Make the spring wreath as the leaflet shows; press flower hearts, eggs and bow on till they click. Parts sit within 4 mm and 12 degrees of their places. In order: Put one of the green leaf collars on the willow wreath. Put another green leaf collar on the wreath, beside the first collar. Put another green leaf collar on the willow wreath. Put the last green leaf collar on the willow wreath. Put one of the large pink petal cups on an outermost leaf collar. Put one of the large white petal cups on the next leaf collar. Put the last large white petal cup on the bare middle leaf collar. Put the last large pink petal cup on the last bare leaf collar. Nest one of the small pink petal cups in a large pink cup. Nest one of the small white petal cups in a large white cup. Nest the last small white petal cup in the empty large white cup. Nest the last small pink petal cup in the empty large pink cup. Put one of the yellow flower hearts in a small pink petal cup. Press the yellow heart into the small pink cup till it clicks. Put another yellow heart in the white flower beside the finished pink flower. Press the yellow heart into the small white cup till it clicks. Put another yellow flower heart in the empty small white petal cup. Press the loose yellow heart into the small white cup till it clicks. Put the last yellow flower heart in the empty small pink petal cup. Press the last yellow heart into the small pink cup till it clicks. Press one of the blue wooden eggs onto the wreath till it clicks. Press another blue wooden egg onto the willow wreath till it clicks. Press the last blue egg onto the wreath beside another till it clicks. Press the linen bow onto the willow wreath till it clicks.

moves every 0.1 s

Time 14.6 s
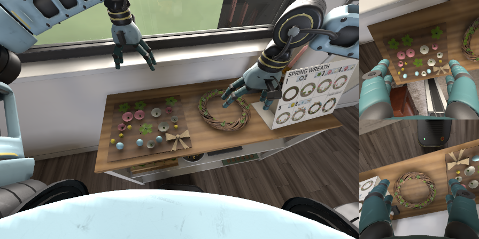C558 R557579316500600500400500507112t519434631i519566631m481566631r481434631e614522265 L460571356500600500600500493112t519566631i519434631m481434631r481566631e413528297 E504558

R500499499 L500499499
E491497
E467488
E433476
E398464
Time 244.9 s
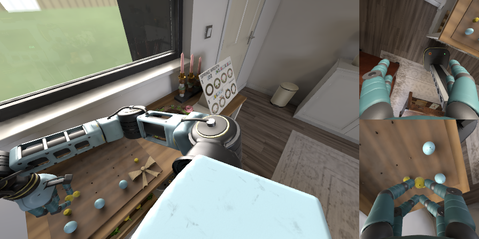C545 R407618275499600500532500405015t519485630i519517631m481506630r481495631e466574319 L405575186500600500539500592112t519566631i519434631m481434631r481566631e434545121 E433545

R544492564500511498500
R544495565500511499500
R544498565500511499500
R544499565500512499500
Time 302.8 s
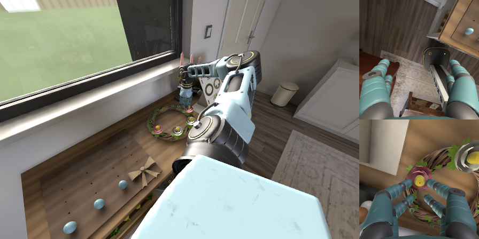C545 R512624402500600500467500405025t518480631i519521631m481518631r481482631e553542343 L404575186500600500539500592112t519566631i519434631m481434631r481566631e434545120 E433545

R501497499i500497500
R501494499
R500490498
R500488498
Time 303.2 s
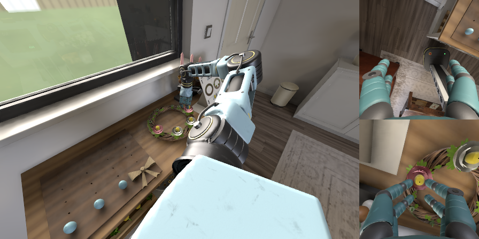C545 R512622402500600500467500405022t518481631i519519631m481519631r481481631e553542343 L404575186500600500539500592112t519566631i519434631m481434631r481566631e434545120 E433545

R500490498
hold
hold
R500498499
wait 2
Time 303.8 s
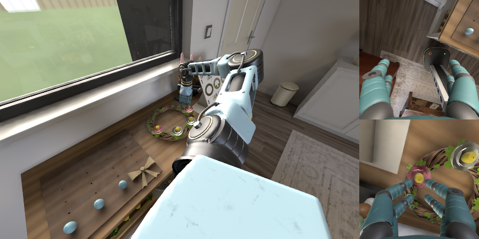C545 R512620402500600500467500405022t518481631i519519631m481519631r481481631e554541343 L404575186500600500539500592112t519566631i519434631m481434631r481566631e434545120 E433545

hold
Rt500504500i500495500m500495500r500505500
hold
Rt500505500i500495500m500495500r500505500
Rt500505500i500495500m500495500r500505500
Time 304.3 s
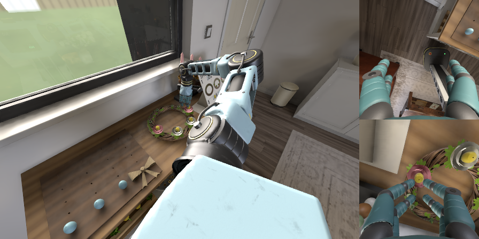C545 R512620402500600500467500405014t518485631i519515631m481515631r481485631e554541343 L404575186500600500539500592112t519566631i519434631m481434631r481566631e434545120 E433545

Rt500505500i500495500m500495500r500505500
Rt500505500i500495500m500495500r500505500
Rt500505500i500495500m500495500r500505500
Rt500505500i500495500m500495500r500505500
